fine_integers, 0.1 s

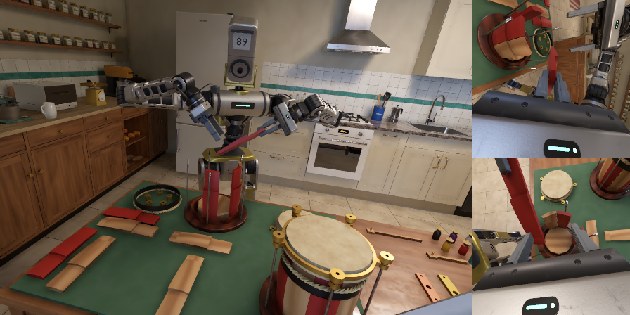R 418 -199 327, 27 56 -78, 92 -39 4, 75. L 423 -37 338, -28 -79 -54, -59 -30 75, 12. Base. Camera 1233 -433 572, -87 33 -36, 32 94 8
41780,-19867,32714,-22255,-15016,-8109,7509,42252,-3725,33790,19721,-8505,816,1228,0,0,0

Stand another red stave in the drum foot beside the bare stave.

45628,-23822,30987,-23273,-15031,-6867,7367,40844,-5457,34558,19913,-10929,1845,73,-2,-1,1
